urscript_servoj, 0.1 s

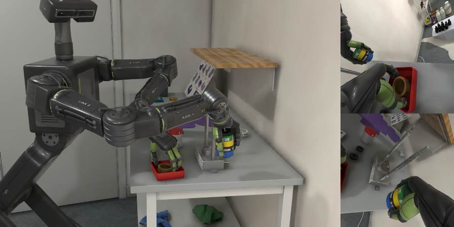R joints 78 28 -70 67 95 -66 -46, 609 -91 108, 14 -1 -99, 22 97 3, 50, tips 16 13 124, 21 77 125, 4 78 125, -12 72 122, -27 73 109. L joints 95 5 -112 112 46 -74 90, 406 -75 32, 10 14 -99, -89 46 -2, 64, tips 15 -8 124, 24 -86 126, 7 -86 126, -10 -40 63, -22 -40 57. Torso joints 375. Base. Camera 598 -1274 558, -14 95 -27, 99 15 0
servoj([1.3643, 0.4841, -1.2153, 1.1755, 1.6581, -1.1448, -0.8060]) # right
rq_move(124) # right
set_thumb([0.016, 0.013, 0.124]) # right
set_index([0.021, 0.077, 0.125]) # right
set_middle([0.004, 0.078, 0.125]) # right
set_ring([-0.012, 0.072, 0.122]) # right
set_little([-0.027, 0.073, 0.109]) # right
servoj([1.6655, 0.0795, -1.9496, 1.9495, 0.8017, -1.2964, 1.5680]) # left
rq_move(86) # left
set_thumb([0.015, -0.008, 0.124]) # left
set_index([0.024, -0.086, 0.126]) # left
set_middle([0.007, -0.086, 0.126]) # left
set_ring([-0.010, -0.040, 0.063]) # left
set_little([-0.022, -0.040, 0.057]) # left
set_torso([0.375])
set_base([0.000, 0.000, 0.0000])

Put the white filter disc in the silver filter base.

servoj([1.3651, 0.4839, -1.2154, 1.1755, 1.6579, -1.1452, -0.8051]) # right
rq_move(163) # right
set_thumb([0.017, 0.036, 0.120]) # right
set_index([0.020, 0.063, 0.123]) # right
set_middle([0.004, 0.070, 0.123]) # right
set_ring([-0.012, 0.070, 0.121]) # right
servoj([1.7026, 0.1139, -1.9166, 1.9843, 0.8434, -1.3083, 1.5428]) # left
rq_move(74) # left
set_thumb([0.015, -0.005, 0.124]) # left
set_index([0.024, -0.088, 0.126]) # left
set_middle([0.007, -0.088, 0.126]) # left
set_ring([-0.010, -0.040, 0.065]) # left
set_little([-0.021, -0.040, 0.058]) # left
set_base([0.000, 0.000, -0.0001])
